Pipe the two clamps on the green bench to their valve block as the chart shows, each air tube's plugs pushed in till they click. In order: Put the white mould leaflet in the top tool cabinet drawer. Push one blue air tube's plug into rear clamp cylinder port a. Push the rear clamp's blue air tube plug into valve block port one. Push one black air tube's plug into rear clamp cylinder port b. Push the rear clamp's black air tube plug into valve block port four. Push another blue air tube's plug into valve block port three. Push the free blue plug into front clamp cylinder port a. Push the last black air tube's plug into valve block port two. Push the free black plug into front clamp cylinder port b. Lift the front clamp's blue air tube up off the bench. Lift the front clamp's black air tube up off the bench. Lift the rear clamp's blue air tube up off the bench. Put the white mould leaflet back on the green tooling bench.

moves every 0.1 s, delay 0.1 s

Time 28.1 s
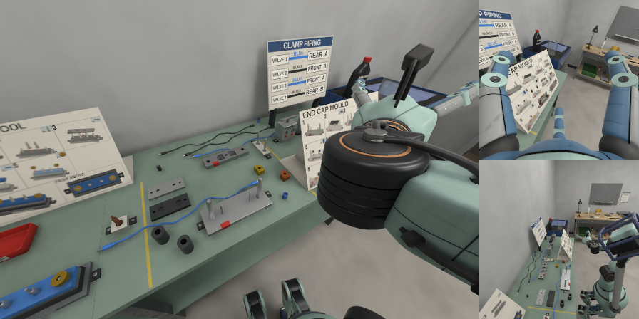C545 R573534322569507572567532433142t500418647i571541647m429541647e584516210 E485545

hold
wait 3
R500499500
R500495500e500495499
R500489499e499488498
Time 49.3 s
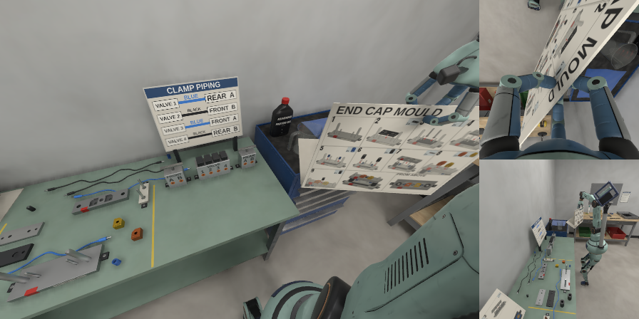C545 R607549335501600509509491599000t500486633i505501633m495501633e553508264 E485545

B505461505
B505461505
B505461504
B505462504
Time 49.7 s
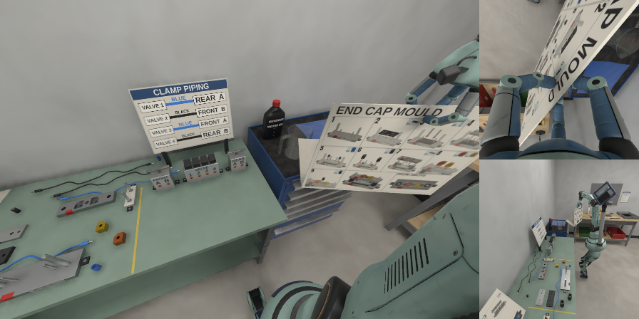C545 R607549335501600509509491599000t500486633i505501633m495501633e551508263 E485545

B505463504
B504464505
B504464505
B504465504
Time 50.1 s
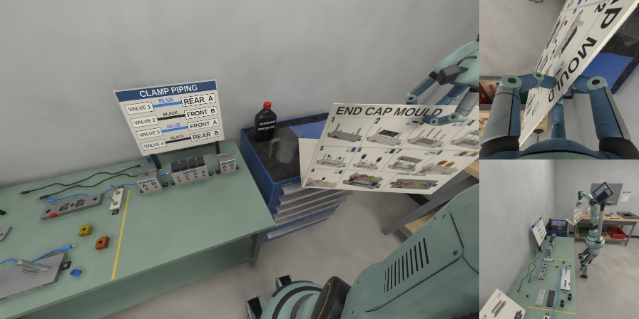C545 R607549335501600509509491599000t500486633i505501633m495501633e552508263 E485545

B505466504
B505467504
B504467504
B504468504
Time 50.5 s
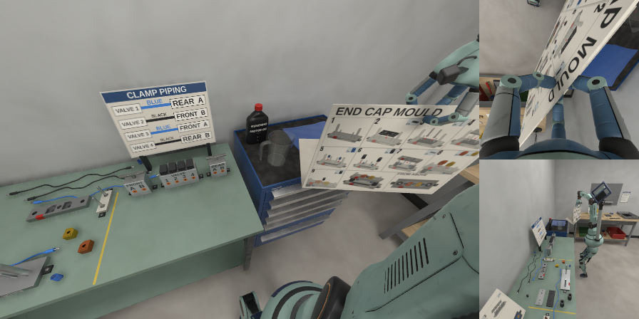C545 R607549335501600509509491599000t500486633i505501633m495501633e552508263 E485545

B504469504
B504470503
B504471503
B503472503
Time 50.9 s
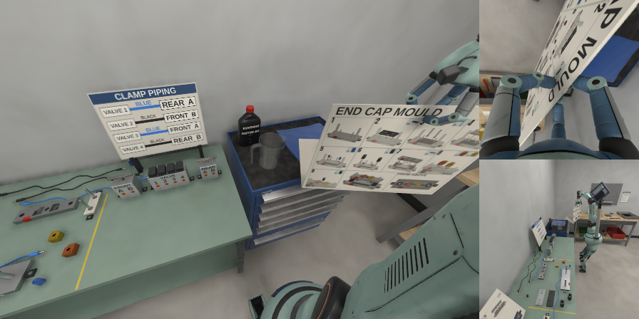C545 R607549335501600509509491599000t500486633i505501633m495501633e553508264 E485545

B503473504
B503474503
B503475503
B503477503
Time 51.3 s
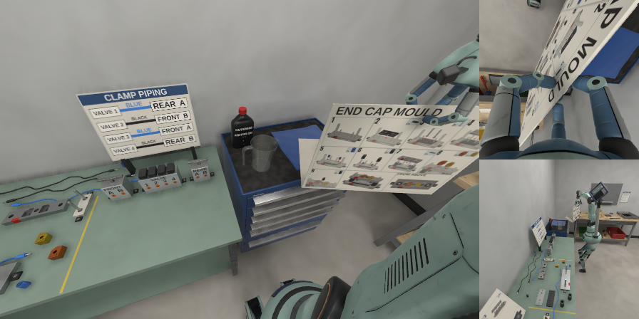C545 R607549335501600509509491599000t500486633i505501633m495501633e553508264 E485545

B503477503
B503478503
B503480502
B503482502
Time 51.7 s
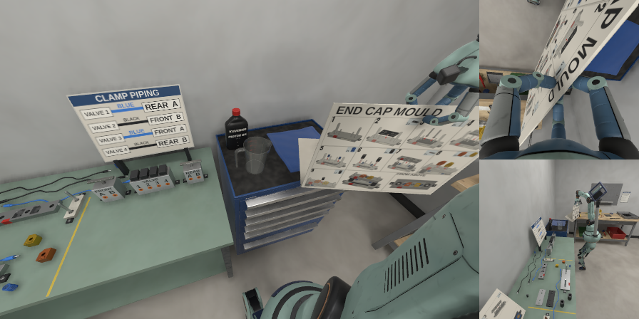C545 R607549335501600509509491599000t500486633i505501633m495501633e552508263 E485545

B502483502
B502484502
B502485502
B502486502
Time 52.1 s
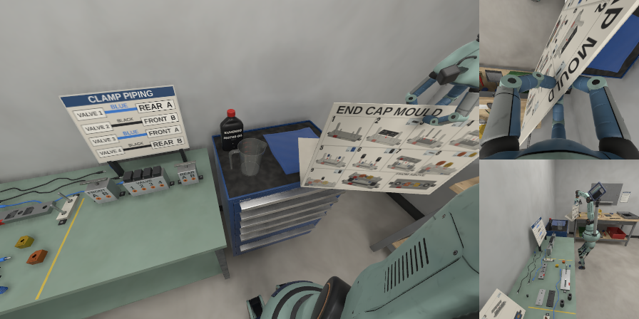C545 R607549335501600509509491599000t500486633i505501633m495501633e553508264 E485545

B501488501
B501490501
B501491501
B501492501
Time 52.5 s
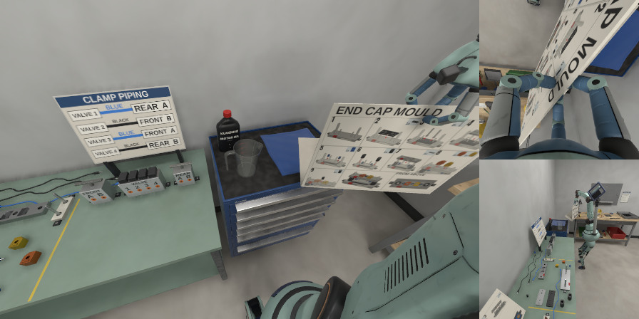C545 R607549335501600509509491599000t500486633i505501633m495501633e553508264 E485545

B501493501
B501494501
B500496501
B500498500
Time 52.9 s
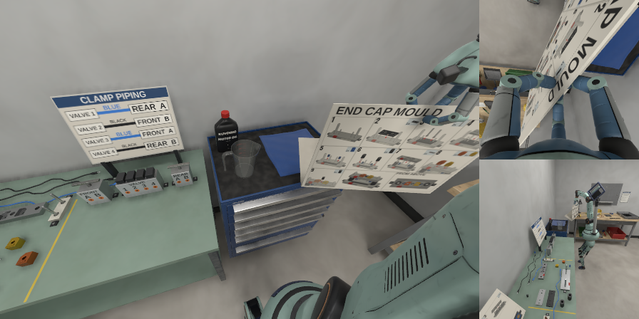C545 R607549335501600509509491599000t500486633i505501633m495501633e553508264 E485545

hold
hold
hold
hold
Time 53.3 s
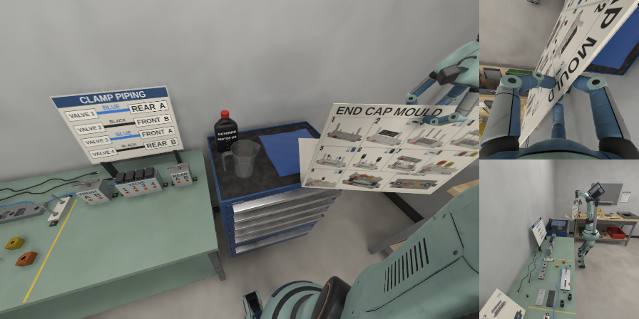C545 R607549335501600509509491599000t500486633i505501633m495501633e553508264 E485545

R492501517500508500500
R483503534500516501500
R478504542500519501500
R479503541501518500500
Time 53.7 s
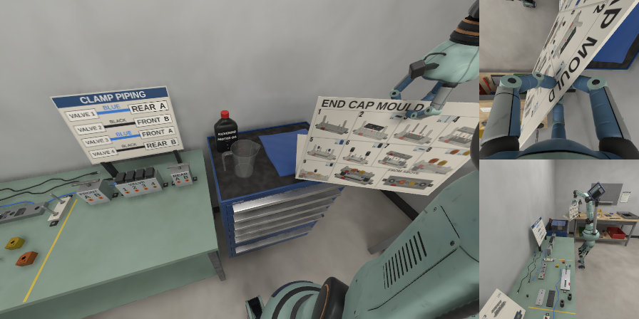C545 R602550344502600507524492597000t500486633i505501633m495501633e555508268 E485545

R479503540501519501500
R480503540501519501500
R480504541501518501500
R479505540501518501500
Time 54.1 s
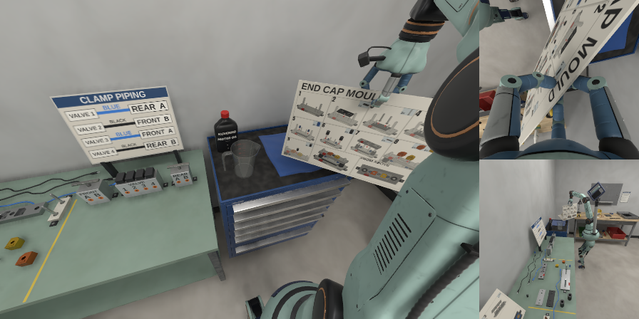C545 R592552364504600506553493585000t500486633i505501633m495501633e559513283 E485545

R477505539501518501500
R476506538501516501500
R473508536500515501500
R470511534500513501500
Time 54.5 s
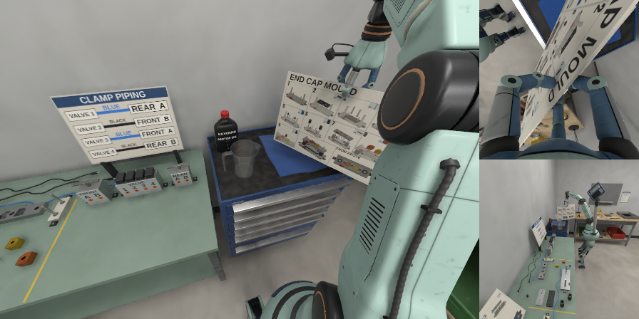C545 R582555381505600504572494569000t500486633i505501633m495501633e559522298 E485545

R465514531500510502500
R462517527500508502500
R467520521499505502500
R474523515499503503500
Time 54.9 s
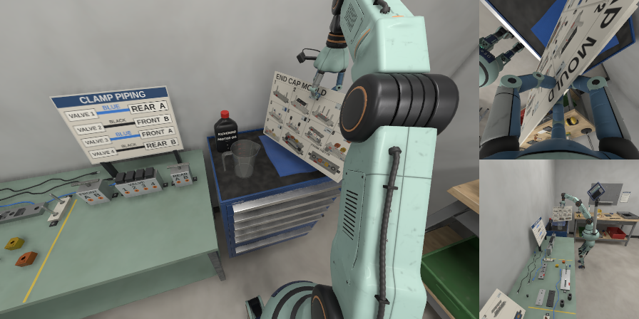C545 R568561391504600502580495559000t500486633i505501633m495501633e557528308 E485545

R484525509499502503500
R491526505499501503500
R497527502498500503500
R502526502498500503500
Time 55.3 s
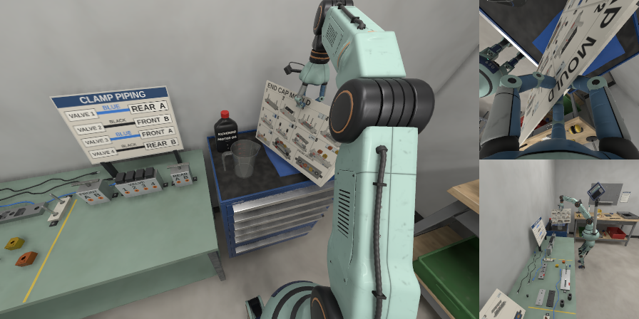C545 R562574395499600499582501557000t500486633i505501633m495501633e554531311 E485545

R510520507499500503500
R517513511499500503500
R521510514
R521510514500500501500
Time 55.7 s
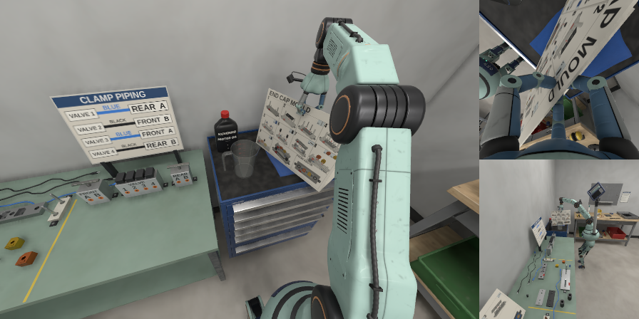C545 R567580398496600497582505557000t500486633i505501633m495501633e557535314 E485545

R519510513501500501500
R518512513502500500500
R517513512503499499500
R515513511503500499500
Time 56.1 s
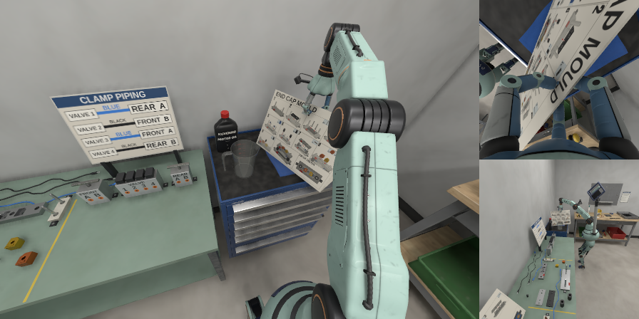C545 R575584404494600499582505557000t500487631i505502634m495502633e562544322 E485545

R509510507502500499500
Ri477487477
hold
hold
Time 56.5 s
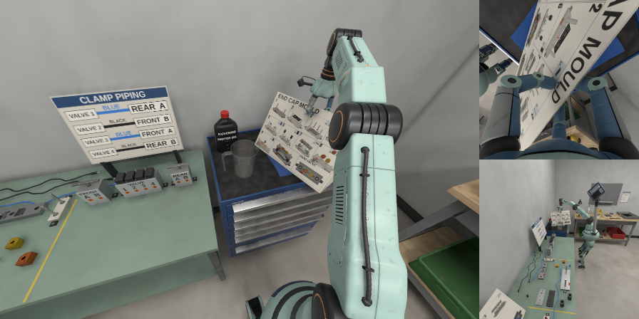C545 R578587406495600501582504557000t500487631i505503634m496503634e565547324 E485545

R500499500500500500500
hold
hold
hold
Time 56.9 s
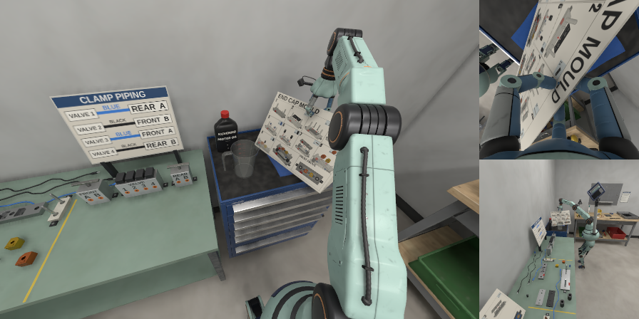C545 R578586406494600500582505557000t500487631i505503634m496503634e565548324 E485545

R500499500500500500500
hold
Ri478487476m521487477
Rm520487477
Ri479487476m519487477
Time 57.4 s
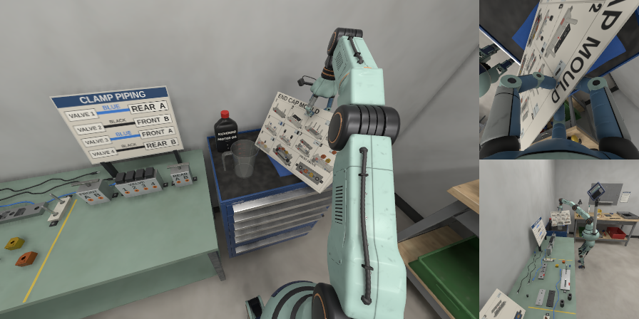C545 R578586406494600500582505557000t500486632i505503634m495503634e565548324 E485545

R500500500t500513491i482489479m516489480
Rt500506495i495495489m504495489
Rt500498500i510504497m490503497
Rt500495502i516506500m484506500
Rt500494503i517506501m484506502
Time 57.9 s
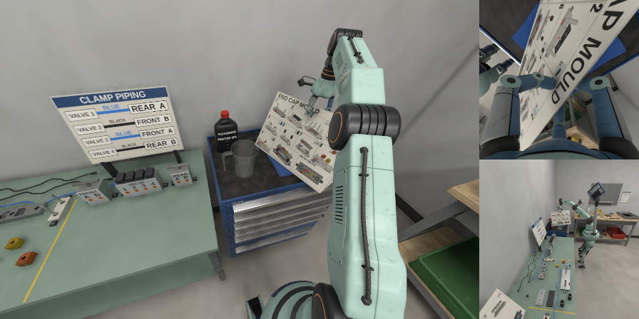C545 R578587406494600500582505557004t500486630i506504632m494504631e565548324 E485545

Rt500495502i512506501
Rt500498501m495503501
Ri501502500m499502500
R501496501502500497500t500494499i502503500m496504499
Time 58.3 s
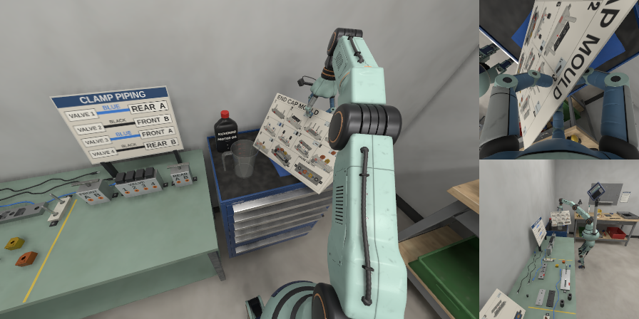C545 R578586406494600500582505557030t500480633i523511632m478511633e565548324 E485545

R504488504506499493500t500495499i501501500m498502499
R505481505508499491500t500493499i502502500m497502499
R505478504508500491500t500496500m499501500
R502476502507500491500
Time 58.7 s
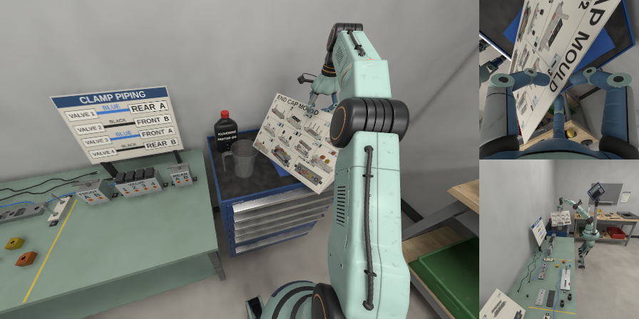C545 R580581408504600508581492558038t500474632i524513632m476513632e562541320 E485545

R495475497505500492500
R487474491503501492500
R480473486501501492500
R482479488500501493500
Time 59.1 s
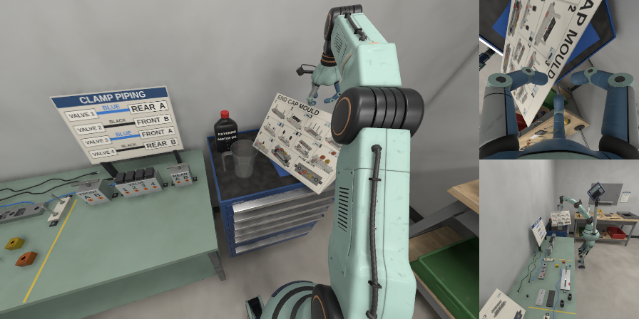C545 R578571407514598515580480556040t500473632i525514633m476514632e558535315 E485545

R491490494
hold
hold
hold
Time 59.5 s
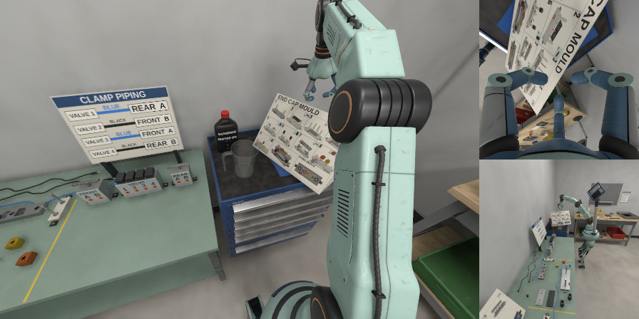C545 R574566403521597515579475556040t500473632i525514633m476514632e554531311 E485545

hold
hold
hold
R500500501
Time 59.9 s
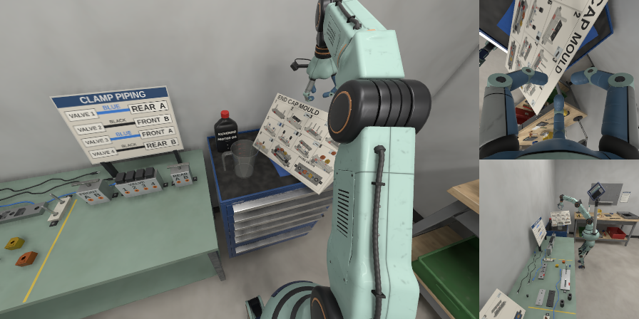C545 R574566403520597514579475556040t500473632i525514633m476514632e554532312 E485545

hold
hold
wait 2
B500502500
B500504500
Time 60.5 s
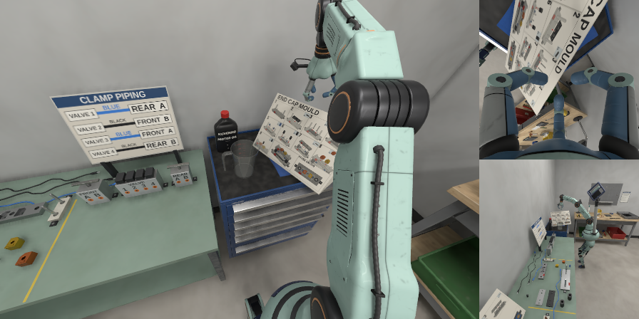C545 R574566404520597514579475556040t500473632i525514633m476514632e554532312 E485545

B500507500
B500509500
B500511501
B500513501
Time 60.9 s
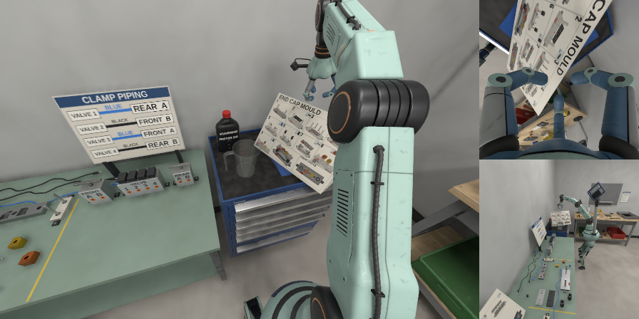C545 R574566404520597514579475556040t500473632i525514633m476514632e554532312 E485545

B500515500
B500517500
B500519501
B500521501
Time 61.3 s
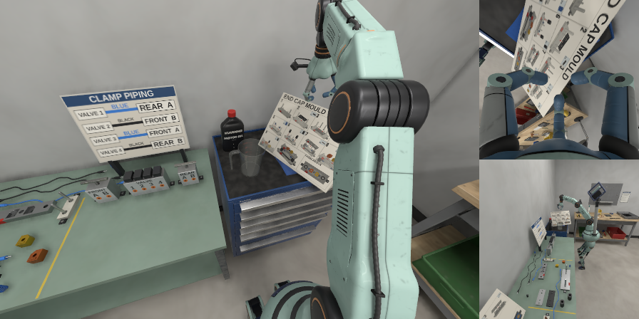C545 R574566404520597514579475556040t500473632i525514633m476514632e554532312 E485545

B500523501
B500525501
B500526501
B500528500
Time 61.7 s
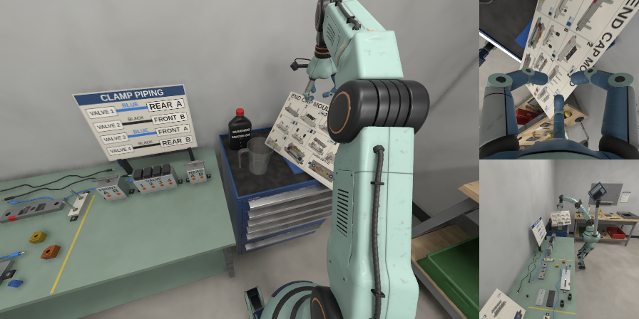C545 R574566404520597514579475556040t500473632i525514633m476514632e554532312 E485545

B501530500
B501532501
B500533501
B500534501
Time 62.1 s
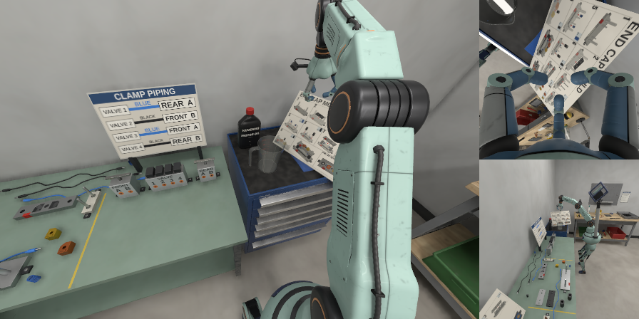C545 R574566404520597514579475556040t500473632i525514633m476514632e552532311 E485545

R500500499 B500535501
B500536501
B500537501
B500538502
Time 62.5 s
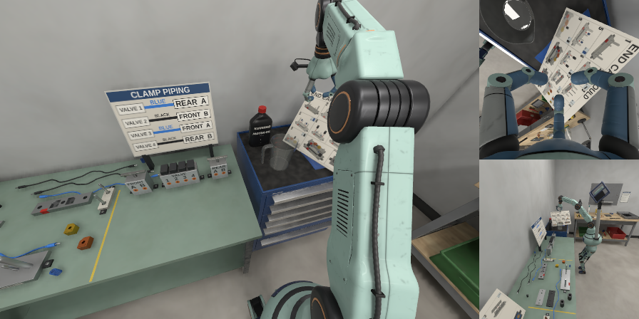C545 R574566404520597514579475556040t500473632i525514633m476514632e552532311 E485545

B500538502
B500539501
B500540501
B500541501
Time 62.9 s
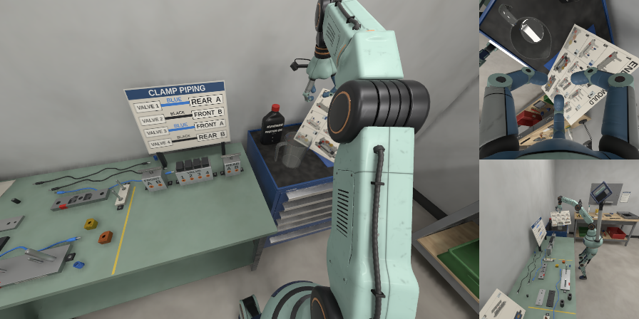C545 R574566404520597514579475556040t500473632i525514633m476514632e552532311 E485545

B500541501
B501541501
B501541501
B500541501
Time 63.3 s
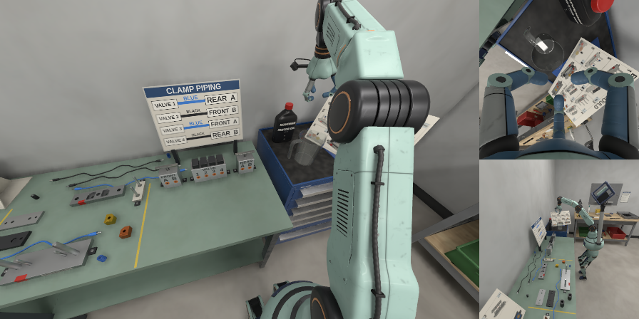C545 R574566404520597515579475556040t500473632i525514633m476514632e552532311 E485545

B500540502
B500540502
B500539501
B500539501
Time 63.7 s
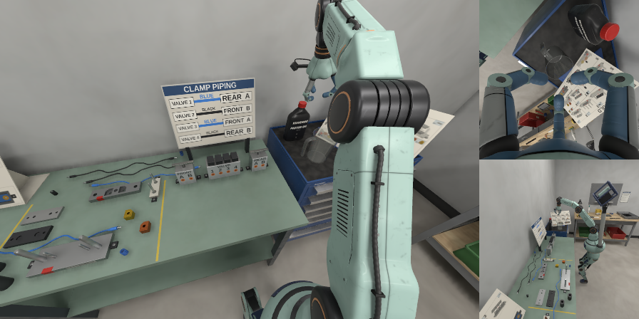C545 R574566404520597515579475556040t500473632i525514633m476514632e554532312 E485545

B500539501
B500538501
B500537501
B500535501
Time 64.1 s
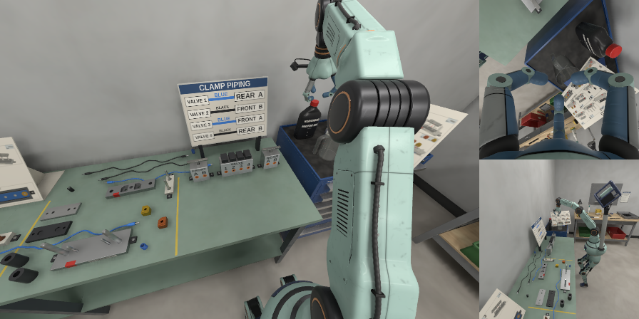C545 R574566404520597514579475556040t500473632i525514633m476514632e554532312 E485545

B500534501
B500533501
B500532501
B501530501
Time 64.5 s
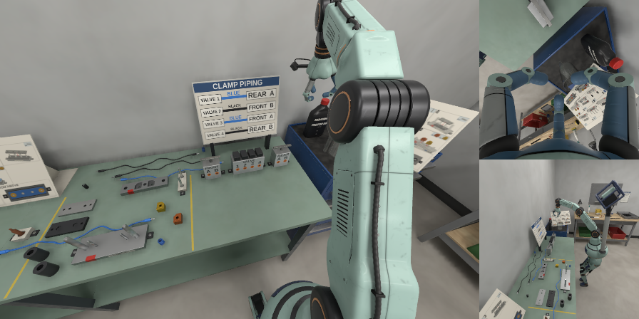C545 R574566404520597514579475556040t500473632i525514633m476514632e552532311 E485545

B501528501
B500527501
B500525501
B500523501
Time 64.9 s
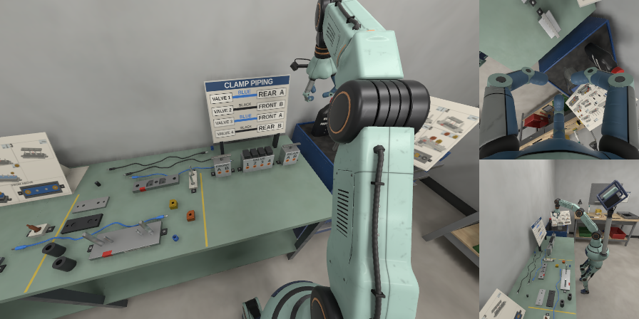C545 R574566404520597514579475556040t500473632i525514633m476514632e554532312 E485545

B500522500
B500520500
B500518501
B500516501
